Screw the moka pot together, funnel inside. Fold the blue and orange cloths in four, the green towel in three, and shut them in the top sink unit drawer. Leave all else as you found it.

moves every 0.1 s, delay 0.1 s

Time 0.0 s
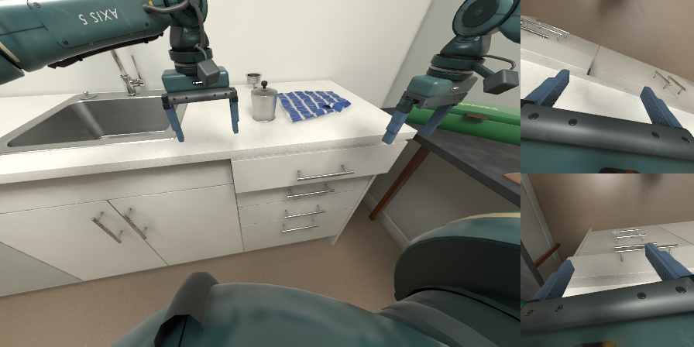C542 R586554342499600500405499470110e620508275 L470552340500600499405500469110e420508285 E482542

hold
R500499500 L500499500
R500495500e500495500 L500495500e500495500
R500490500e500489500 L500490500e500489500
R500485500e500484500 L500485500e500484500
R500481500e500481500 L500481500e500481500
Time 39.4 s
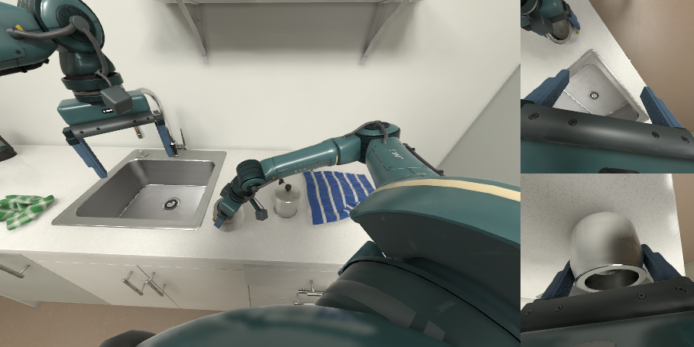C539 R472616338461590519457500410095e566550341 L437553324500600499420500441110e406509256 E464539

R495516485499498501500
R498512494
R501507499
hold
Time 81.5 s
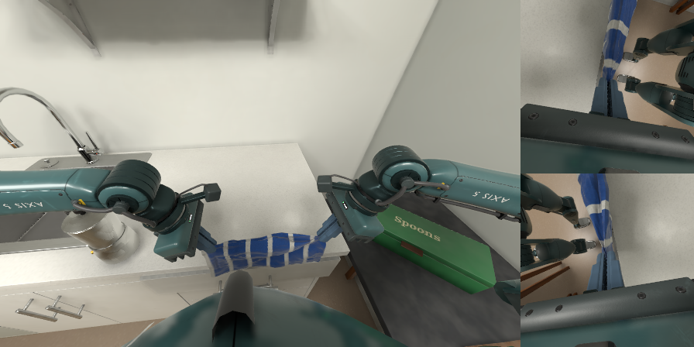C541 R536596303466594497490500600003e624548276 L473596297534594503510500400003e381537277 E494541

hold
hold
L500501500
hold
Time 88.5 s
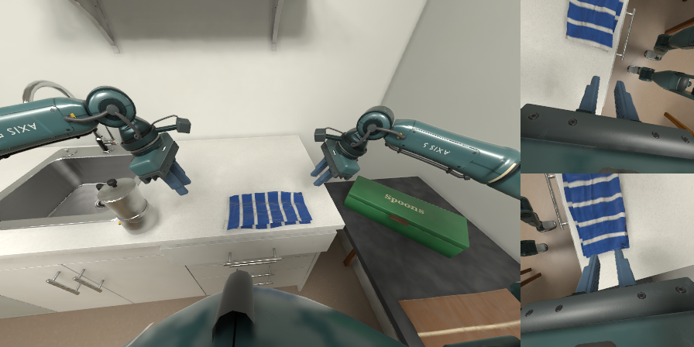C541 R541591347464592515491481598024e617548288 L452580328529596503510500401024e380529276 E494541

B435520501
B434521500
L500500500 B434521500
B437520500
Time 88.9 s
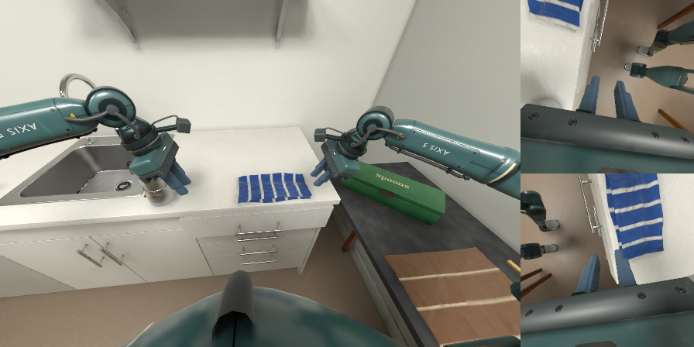C541 R541591347464592515491480598024e617548288 L452580328529596503510500401024e380529276 E494541

B440519500
B446517500
B452515500
B459513500
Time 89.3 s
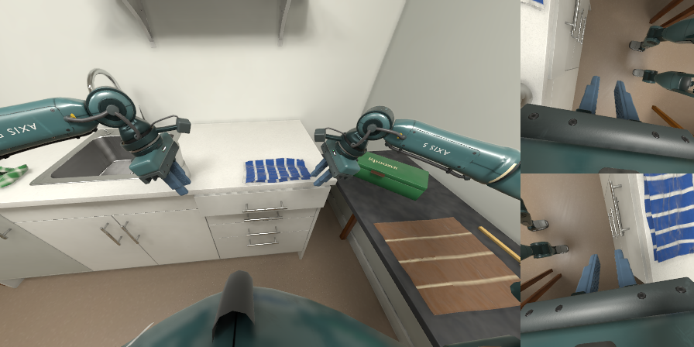C541 R541591347464592515491480598024e617548289 L452580328529596503510500401024e381530276 E494541

B467510500
B477507500
B487504500
hold
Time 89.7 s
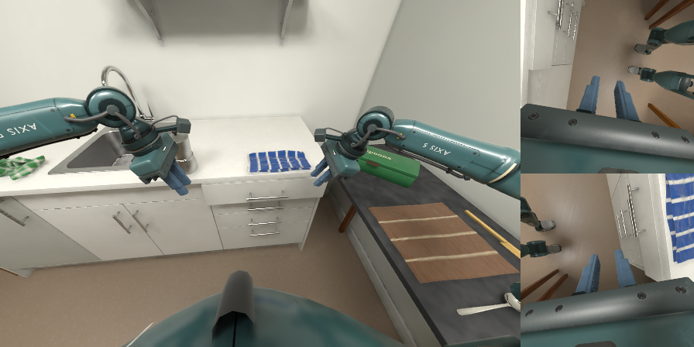C541 R541591347464592515491480598024e617548289 L452580328529596503510500401024e381530276 E494541

hold
hold
hold
hold
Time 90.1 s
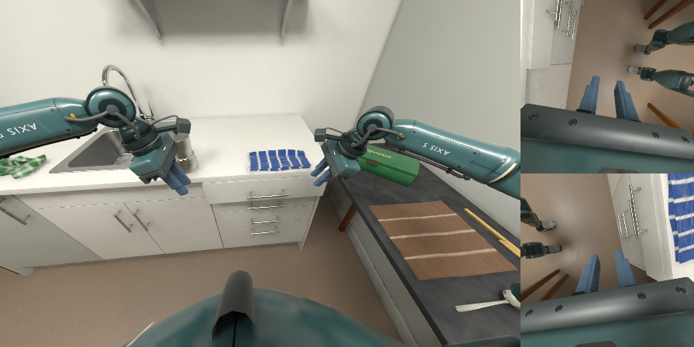C541 R541591347464592515491480598024e617548288 L452580328529596503510500401024e380529276 E494541

R498508505503500501512
R496518512507499501500
R493529518510499502500
R491535522513499503500
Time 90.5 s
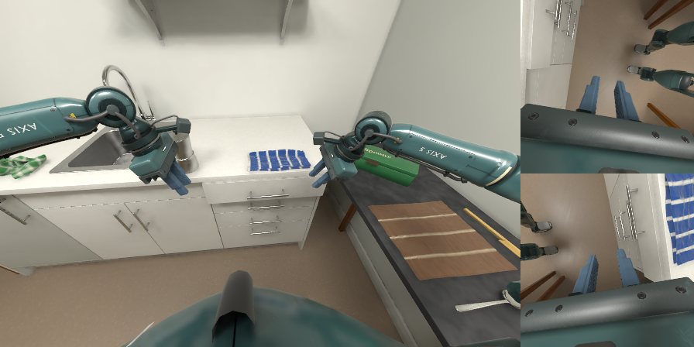C541 R540595349463591519490476597035e617549288 L452580328529596503510500401024e380529276 E494541

R490539525514499504500
R490539525515499504500
R490540525515499503500
R490540525515499503500
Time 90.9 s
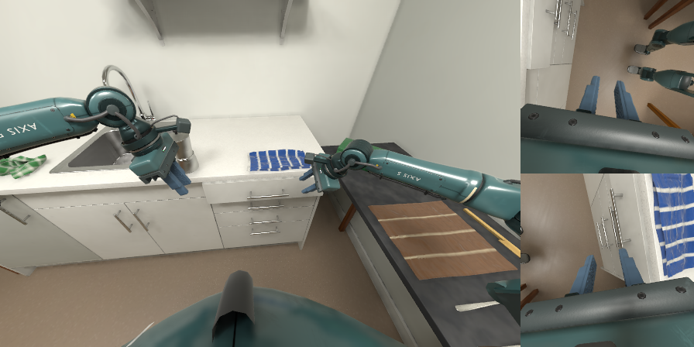C541 R536611359459584536491457590036e614557289 L452580328529596503510500401024e380529276 E494541

R490540525516499504500
R489541526516499504500
R489540526515499504500
R489539525513499503500
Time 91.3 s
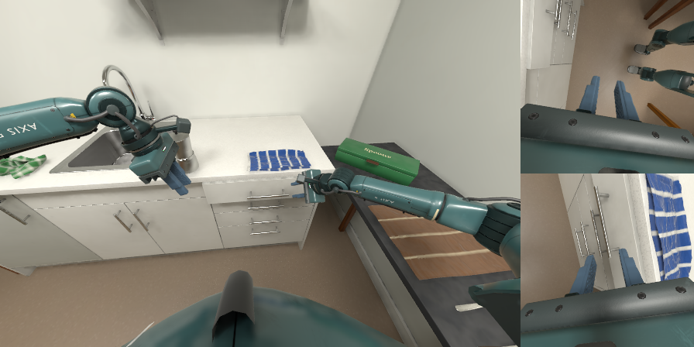C541 R531628370454572552492438578036e609568290 L452580328529596503510500401024e380529276 E494541

R489539523511499502500
R487539523508500502500
R486536522504500501500
R485532520
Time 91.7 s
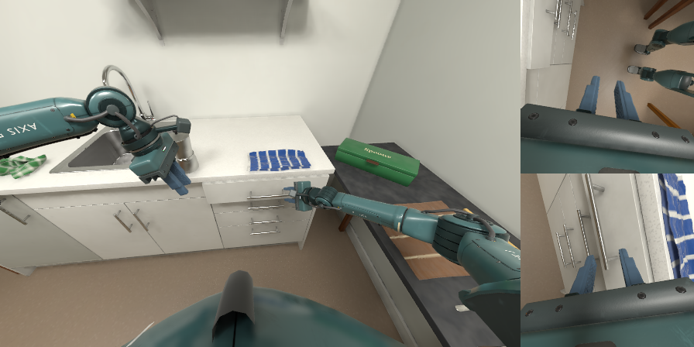C541 R527643379450562561493427568036e597579293 L452580328529596503510500401024e380529276 E494541

R486526519
R488521516
R492513513
R495507510
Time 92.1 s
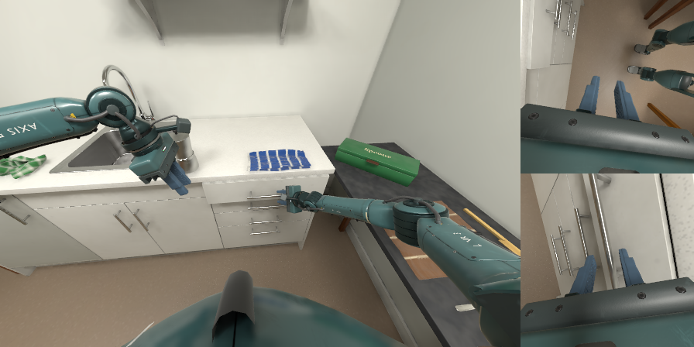C541 R521656386450560562493425566036e581578303 L452580328529596503510500401024e380529276 E494541

R498504505
R499501502500500500500
hold
R500500500500500500464
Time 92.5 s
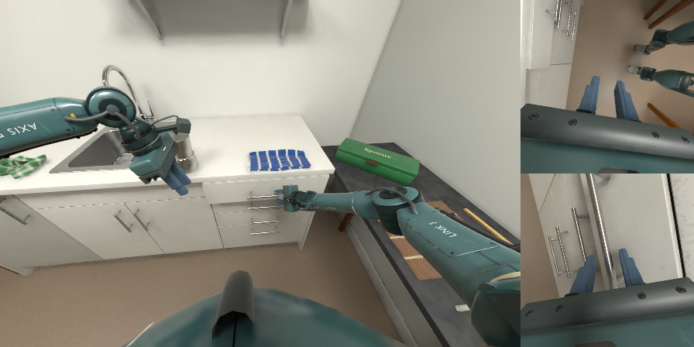C541 R519659390450560563493425566036e574575307 L452580328529596503510500401024e381529276 E494541

hold
hold
hold
hold
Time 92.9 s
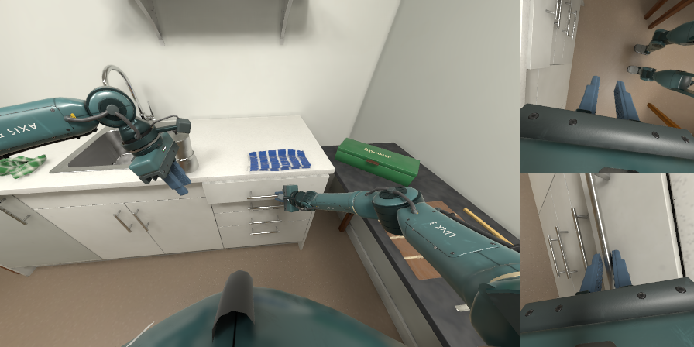C541 R519658390450559563494425566013e574575307 L452580328529596503510500401024e380529276 E494541

hold
hold
hold
R500502492
R500502485
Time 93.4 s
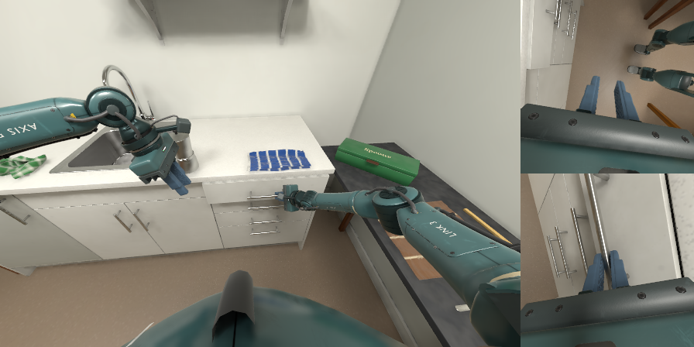C541 R519658390450559563493425566012e574575307 L452580328529596503510500401024e380529276 E494541

R501502478
R502502476e524532466
R502502475e519526469
R502502467e520525464
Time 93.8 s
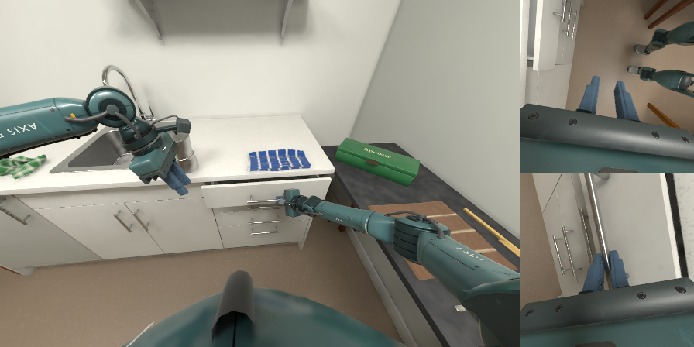C541 R519658382450560563493425566012e583586297 L452580328529596503510500401024e380529276 E494541

R503502456e523526456
R504502447e524522452
R504502444
R504502444496499500500e517515452
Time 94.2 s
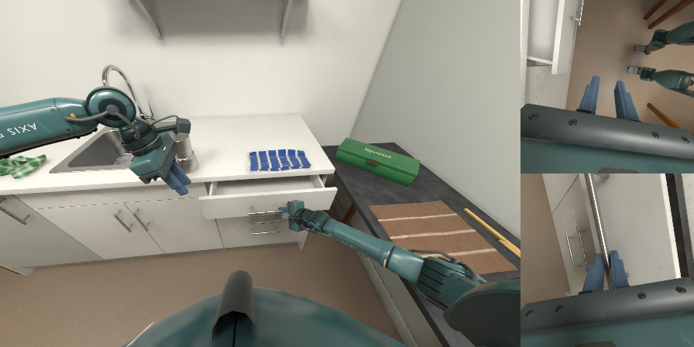C541 R521658367451560564493425565012e592596278 L452580328529596503510499401024e380529276 E494541

R504503446493499500500e516509458
R504504446490499500500e518500467
R504504446487500499500
R504505444484500499500
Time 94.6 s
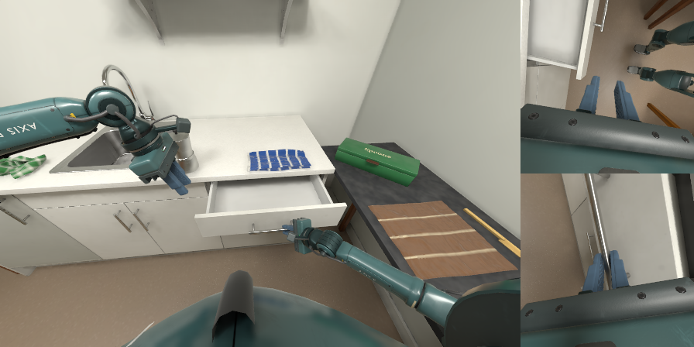C541 R524658342451565558493431572012e599601260 L452580328529596503510500401024e380530276 E494541

R505505441483500499500
R505506441483500499500
R505506441483500499500
R504507443483500499500
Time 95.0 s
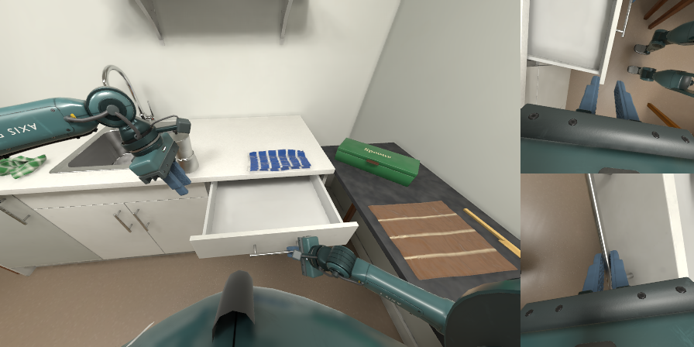C541 R526658322453576545492445583012e607597251 L452580328529596503510500401024e380529276 E494541

R504507443482500499500
R504507449484500499500
R503507458487500499500
R502507473491500499500
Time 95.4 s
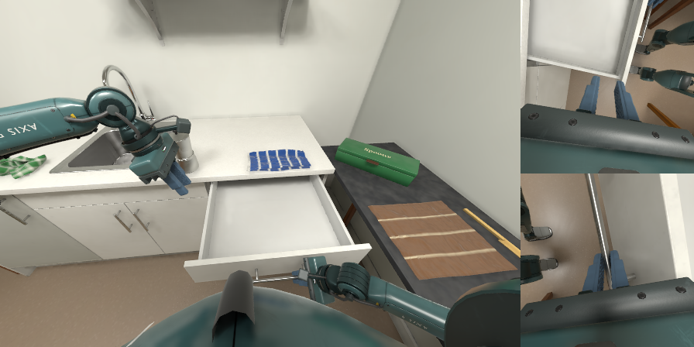C541 R528658299454584528491464593012e613592244 L452580328529596503510500401024e380530276 E494541

R500506487494500500500
hold
hold
R499506497498500500518
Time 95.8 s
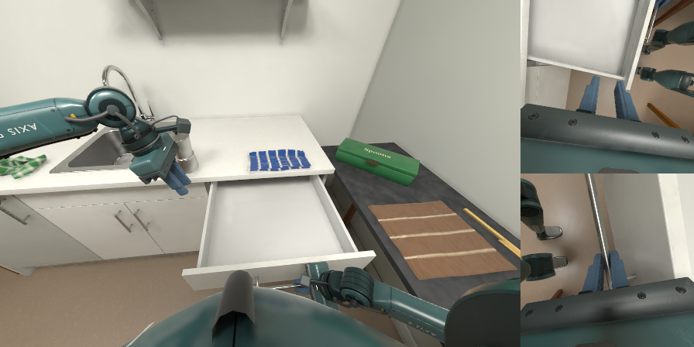C541 R528658295454586524491469595012e614590243 L452580328529596503510500401024e380529276 E494541

hold
hold
hold
hold
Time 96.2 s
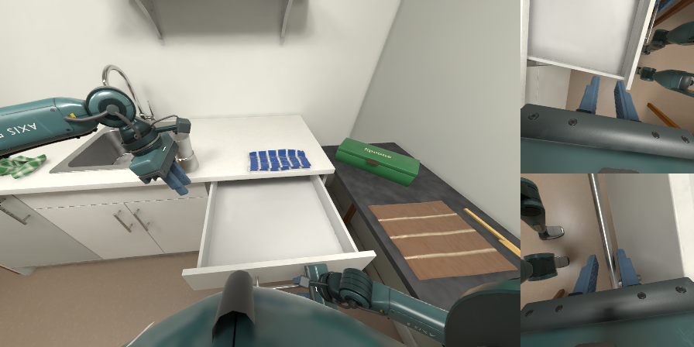C541 R528660294454586522491470595030e614591243 L452580328529596503510500401024e380529276 E494541

hold
R502497499
R505489498499500500500
R508480496497500500500
R509470496494500499500
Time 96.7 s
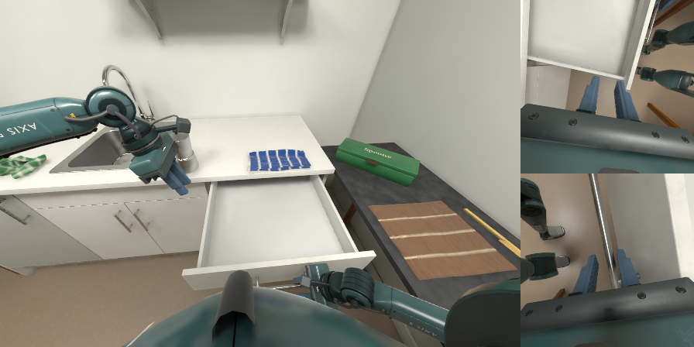C541 R529658294454586522491471595030e615589243 L452580328529596503510500401024e380529276 E494541

R507463497490500499500
R504460499486500498500
R503460503485500498500
R504462510487500497500
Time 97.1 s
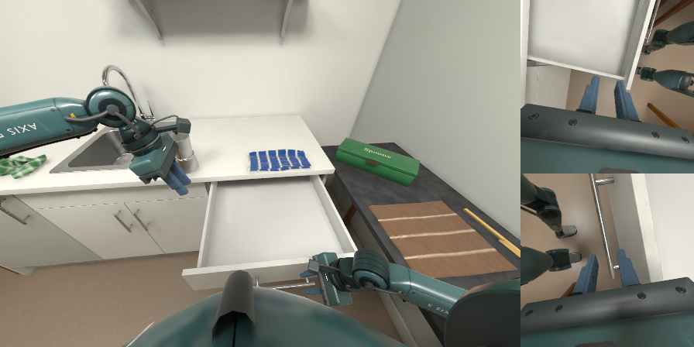C541 R532643293456589510491484598030e620582249 L452580328529596503510500401024e380529276 E494541

R505465519491500497500
R508469529496500496500
R511472536500501495500
R512473540502501495500
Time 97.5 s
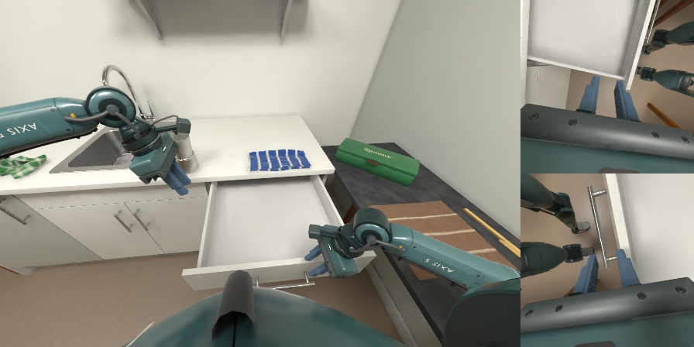C541 R535628300460592498490498599030e619580260 L452580328529596503510500401024e380529276 E494541

R513473542503500495500
R513474542503500495500
R513473542503501494500
R513473542503501494500
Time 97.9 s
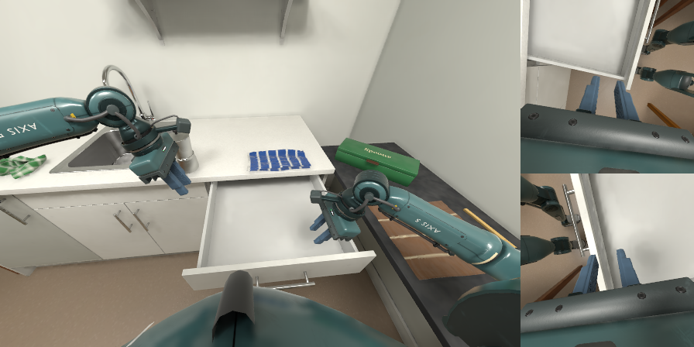C541 R540616318467594501490495599030e616579271 L452580328529596503510500401024e380529276 E494541

R513473543503500494500
R513475541503500495500
R512477537503501495500
R510481529503501496500
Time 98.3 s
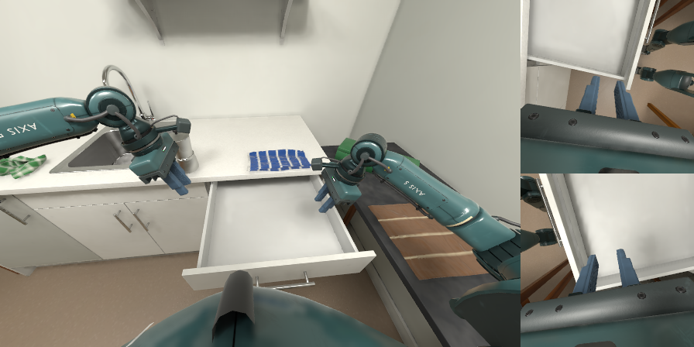C541 R546605336475597505490492599030e610575283 L452580328529596503510500401024e380529276 E494541

R506486521502500497500
R503493511
hold
hold
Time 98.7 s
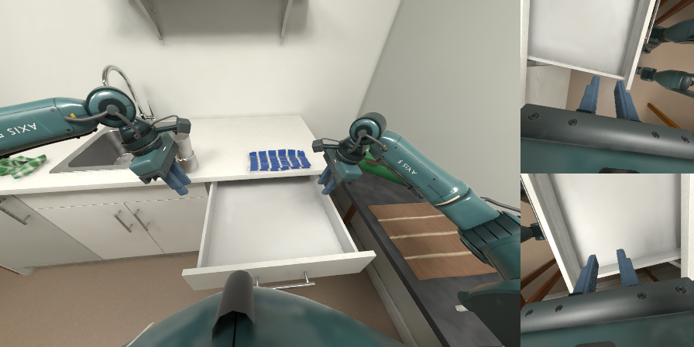C541 R548599345479598507490490599030e607572289 L452580328529596503510500401024e380529276 E494541

hold
B506497500
B517491500
B531483499
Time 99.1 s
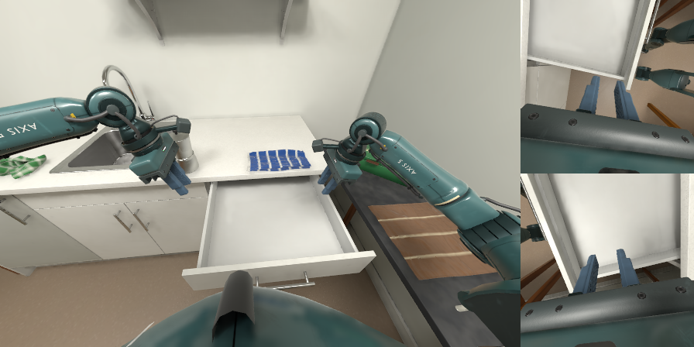C541 R549599346479598508490490599030e607572290 L452580328529596503510500401024e381530276 E494541

B541477499
B547474499
B546475499
B541478499
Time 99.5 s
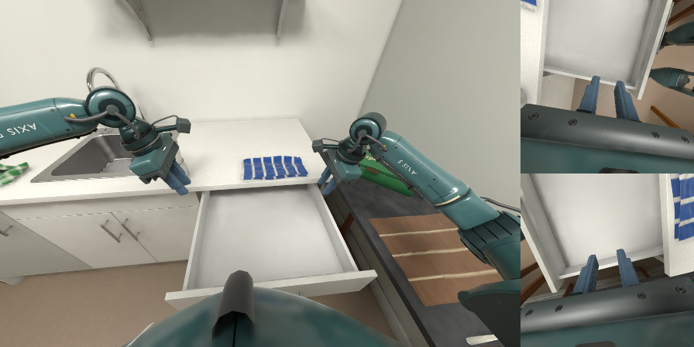C541 R548599345479598508490490599030e607572289 L452580328529596503510500401024e380529275 E494541

B529484500
B515492500
hold
hold
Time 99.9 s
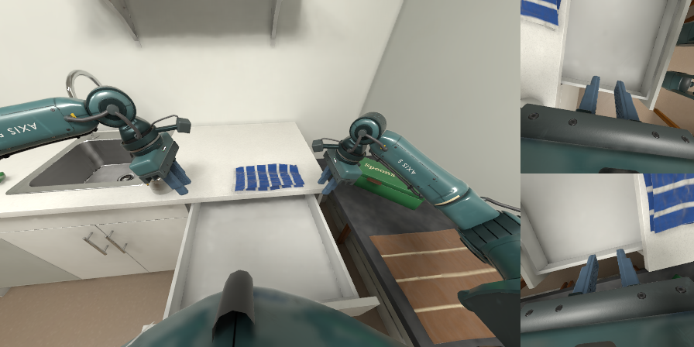C541 R548599345479598507490491599030e607572289 L452580328529596502510499401024e380529275 E494541

hold
hold
hold
hold
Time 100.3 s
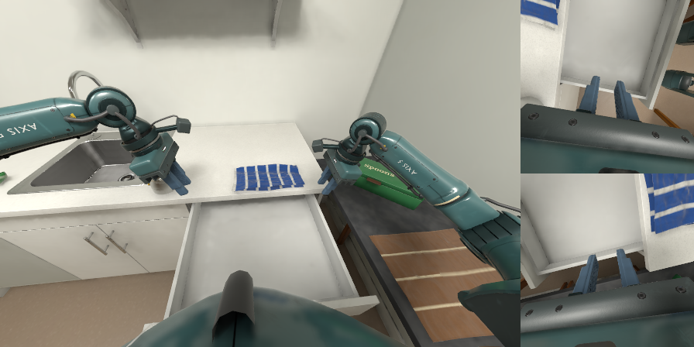C541 R548599345479598508490490599030e607572289 L452580328529596503510500401024e380529276 E494541

hold
R500503500e500503500 L500503500e500503500
R500510500e500510500 L500510500e500510500
R500518500e500518500 L500518500e500518500
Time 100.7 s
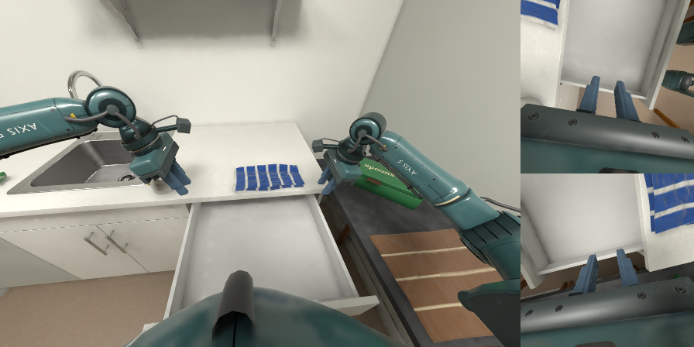C541 R548599345479598508490490599030e607572289 L452580328529596503510500401024e380529276 E494541

R500524500e500522499 L500524500e500523500
R500527500e500523498 L500527500e500523500
R500523500e500521499 L500523500e500521500
R500520500e500520500 L500520500e500520500
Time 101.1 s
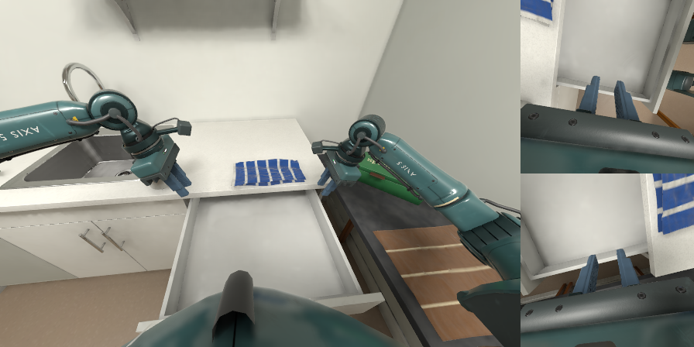C541 R548601345479598508490490599030e607573289 L452582328529596503510500401024e380530276 E494541

R500519500e500519501 L500519500e500520500
R500519500e500520501 L500519500e500520500
R500515500e500519502 L500515500e500518500
R500507500e499512502 Le500511500
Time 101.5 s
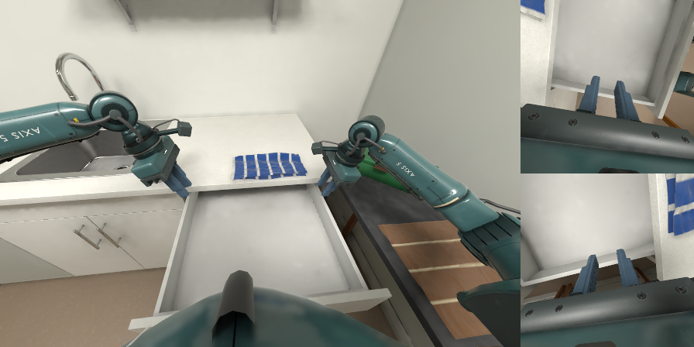C541 R548600345479598508490490599030e607573289 L452582328529596503510500401024e380530276 E494541

hold
L500500500
hold
hold
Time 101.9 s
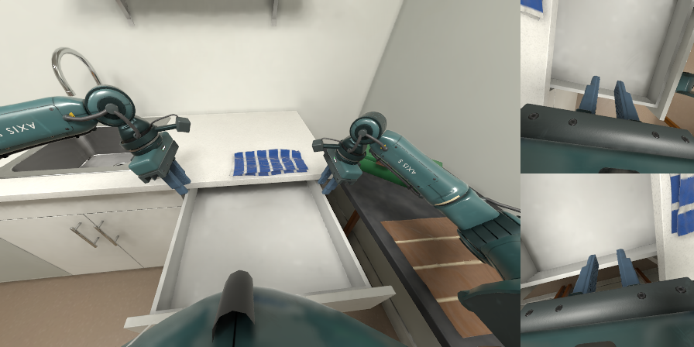C541 R548599345479598508490490599030e607572289 L452580328529596503510500401024e380530276 E494541

hold
Re505491501
Re510482501
Re511478501
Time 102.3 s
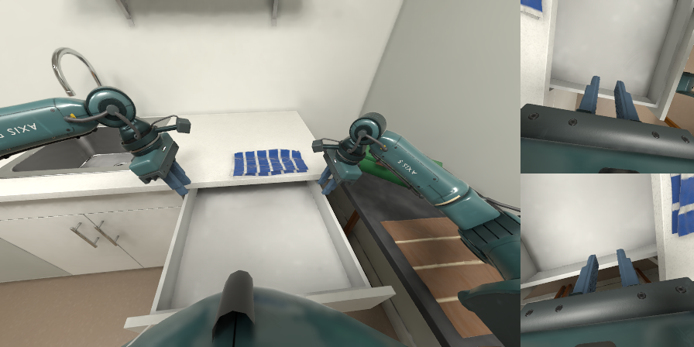C541 R548599345479598508490490599030e608571289 L452580328529596503510500401024e380530276 E494541

Re510477501
Re509478501
Re508480500
R499500500e507480500
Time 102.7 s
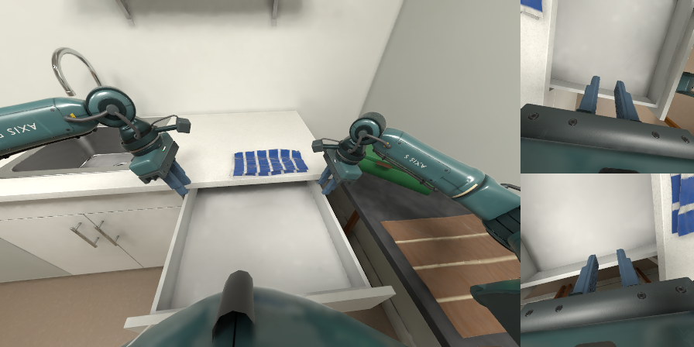C541 R548599345480598508490490599030e612562290 L452580328529596503510500401024e380530276 E494541

R498500502500501501530e504480502 L502500501501501500536
R494500509501507501500e497489507 L509503507505506502500
R488500518501514501500 L518506515509512504500
R480500528502520501500 L527509524513518507500
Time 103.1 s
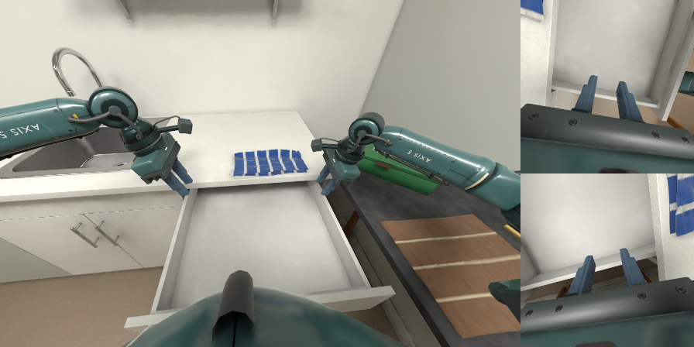C541 R547599347479597509495490599044e613555291 L454581329528596505507503400036e382530277 E494541

R476499535503525502500 L533511530517523509500
R473499539504529503500 L537512533518526511500
R473499540504530504500 L538512534518526513500e538496530
R471499542504530505500 L540512534518526514500e543496529
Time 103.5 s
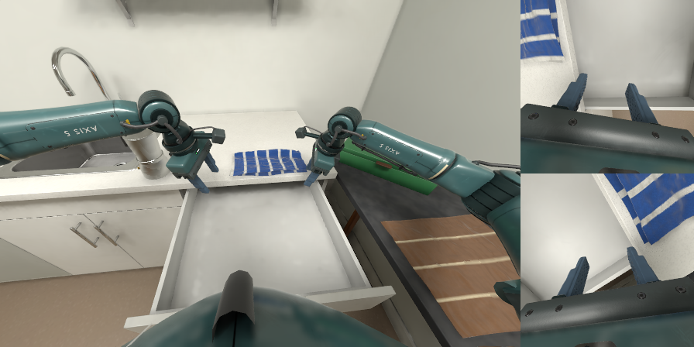C541 R538599361482596519529486595060e603556300 L467585341520596518474523406060e393529289 E494541

R471499543505530506500 L541512535518527516500e547497527
R471499542506530507500 L540513535517527517500e550499524
R472498541506530508500 L539512534516526518500
R473498540506529509500 L538511534515525520500
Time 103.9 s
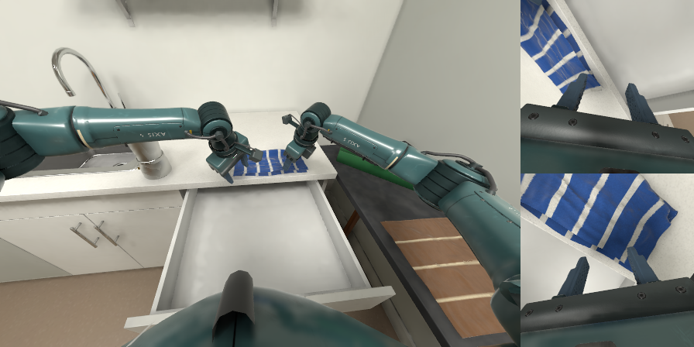C541 R525598379486593533568485571060e587558309 L484591355509593536434533433060e413528301 E494541

R472498540506528510500 L538511534514524521500
R473499539506527510500 L537511533512523522500
R474498537506525510500 L535510531511521521500
R479498532506521509500 L530508526510517518500
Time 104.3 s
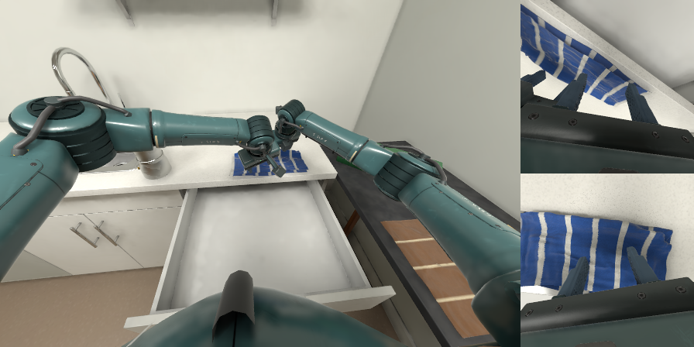C541 R514598395490589545593492536060e569557315 L501595370498585553407518467060e437530306 E494541

R484499525505516507500 L522506519507513514500
R491500513503509504500 L511503511504507508500
R497500504
hold
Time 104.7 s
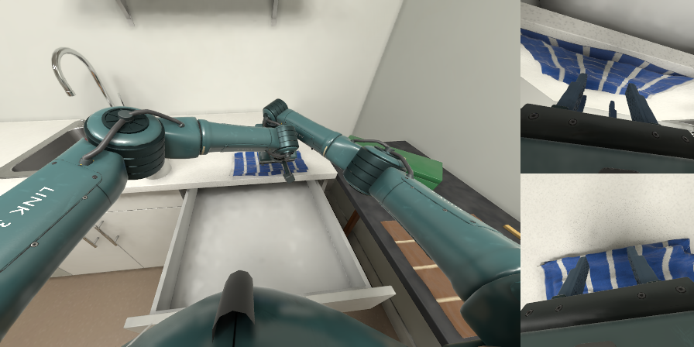C541 R507598405493585552599500513060e555555317 L510598377493578562401501487060e453533306 E494541

hold
hold
hold
R499510500 L498509500499500500500
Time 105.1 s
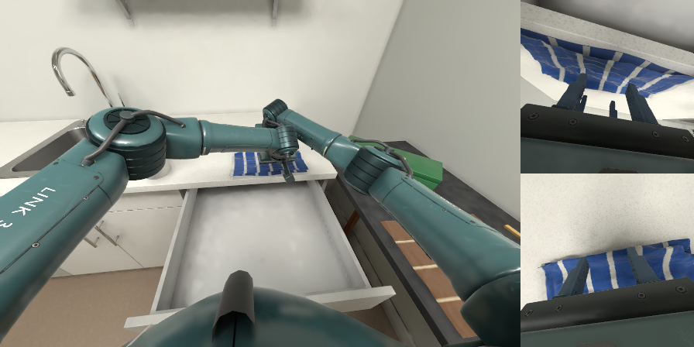C541 R507597406493585553599500513060e556555317 L510598378492578562401500487060e453533306 E494541

R499519500 L496519500498500500500
R499526500 L495526500497500500500
R499525500 L495525499497500500500
R499519500 L497519499
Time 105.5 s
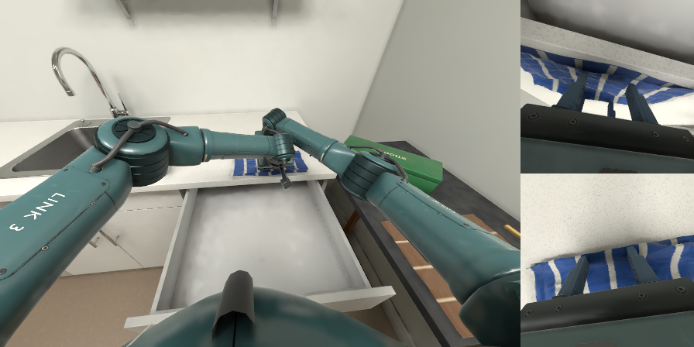C541 R506605406493585553599500513060e555558316 L509606378492580560401500487060e453537306 E494541

R500512500 L499512500
L499509500
hold
hold
R500508500499500500490 L499509500498500499490
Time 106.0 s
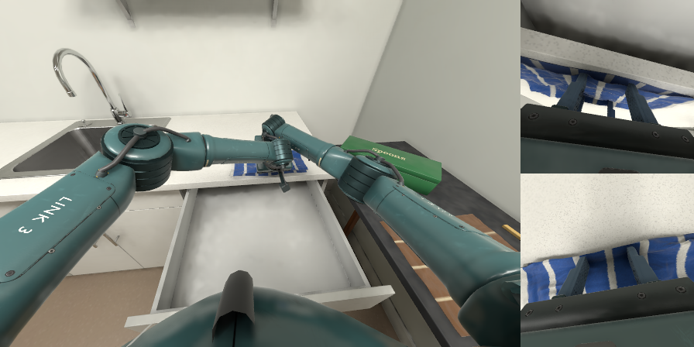C541 R506608407493584554599500513060e554560316 L508608378492579560401500488060e453539307 E494541

R500508500498500500490 L499509500498500499490
R501508500498501500490 L500509500498500499490
R501508500498501500490 L501509500498500499490
R501508500499500500490 L501509500498500499490
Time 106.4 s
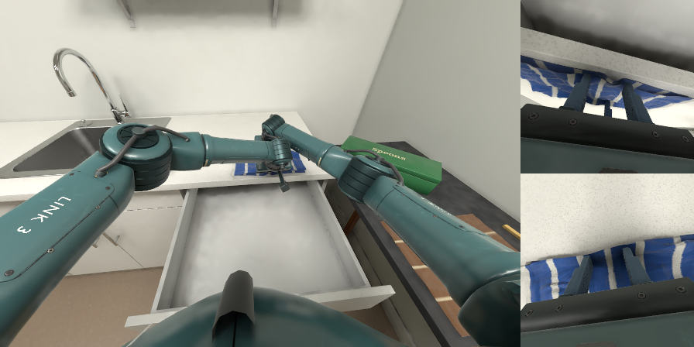C541 R506608407494584554599500512048e554560316 L508608379492580560401500488049e453539307 E494541

R501507500499500500490 L501509499499500499490
R501508500498500500490 L501509499499500499490
R501508501498500500490 L501509500498500499490
R501508501498500500490 L501510500498500499490
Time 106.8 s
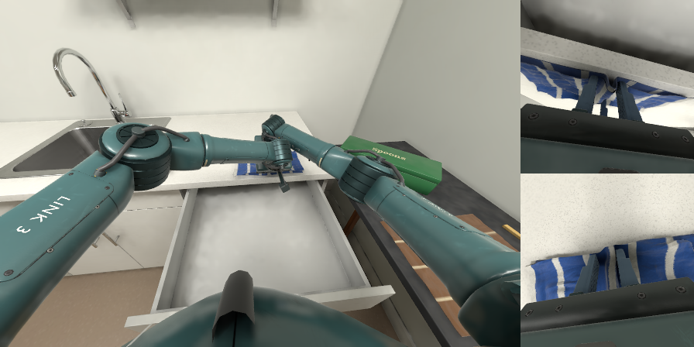C541 R506608406493584554599500512029e554560316 L508608378492579561401500487030e452539307 E494541

R501507501499500500490 L501509500498500500490
R501507500499500500491 L501509500498500500490
R501508500499500500494 L501509500498500499494
R501508501498500499495 L501509500498500499495
